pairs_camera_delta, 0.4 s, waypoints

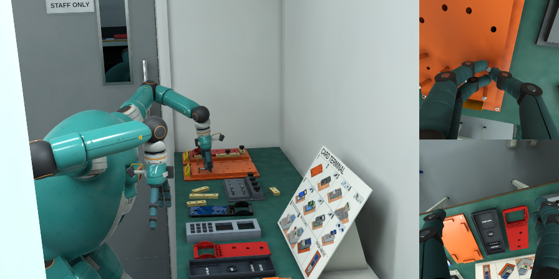R -138 200 1431, 3 96 27, 12 -27 96, 126, tips 0 -75 146, 12 74 147, -12 74 147. L -2 113 2217, 14 92 36, 15 34 -93, 0, tips 0 8 145, 12 -10 147, -12 -4 144. Base. Camera 720, -4 -97 -25

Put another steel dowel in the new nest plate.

R: position x=+0 y=+0 z=+0 | L: position x=+6 y=-17 z=-16 rotation rx=-0.5 ry=+0.5 rz=+0.2 grip=+11 thumb thumb_x=+0 thumb_y=+8 thumb_z=+0 index index_x=+0 index_y=-7 index_z=+0 middle middle_x=+0 middle_y=-9 middle_z=+1 | base forward=+0 left=+0 turn_left=+0.0
